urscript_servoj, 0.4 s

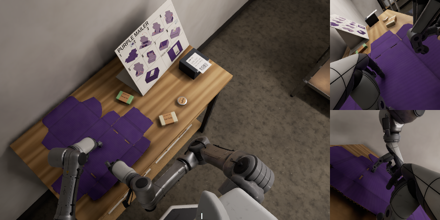R joints 31 16 -71 116 -23 -98 76, 514 26 39, 35 0 -94, 94 0 35, 38, tips 13 11 124, 16 83 124, 7 47 80, -11 44 72. L joints 50 28 -46 87 76 -69 -34, 657 32 18, 1 -1 -100, -8 100 -1, 52, tips 11 -3 133, 16 -95 135, 7 -47 74, -11 -45 66. Torso joints 783. Base. Camera 170 115 1303, 27 -33 -90, -74 -67 2
servoj([0.5360, 0.2842, -1.2440, 2.0325, -0.4060, -1.7074, 1.3317]) # right
rq_move(161) # right
set_thumb([0.013, 0.011, 0.124]) # right
set_index([0.016, 0.083, 0.124]) # right
set_middle([0.007, 0.047, 0.080]) # right
set_ring([-0.011, 0.044, 0.072]) # right
servoj([0.8734, 0.4970, -0.7990, 1.5195, 1.3213, -1.2038, -0.6009]) # left
rq_move(127) # left
set_thumb([0.011, -0.003, 0.133]) # left
set_index([0.016, -0.095, 0.135]) # left
set_middle([0.007, -0.047, 0.074]) # left
set_ring([-0.011, -0.045, 0.066]) # left
set_torso([0.783])
set_base([0.000, 0.000, 0.0000])

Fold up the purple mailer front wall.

servoj([0.5863, 0.2835, -1.2030, 2.0355, -0.3527, -1.7194, 1.3085]) # right
rq_move(204) # right
set_thumb([0.017, 0.032, 0.119]) # right
set_index([0.017, 0.083, 0.123]) # right
servoj([0.8668, 0.4872, -0.8079, 1.4927, 1.3217, -1.1980, -0.6174]) # left
rq_move(165) # left
set_thumb([0.012, -0.009, 0.134]) # left
set_index([0.017, -0.093, 0.136]) # left
set_ring([-0.011, -0.044, 0.066]) # left
set_torso([0.782])
set_base([0.000, 0.000, 0.0002])
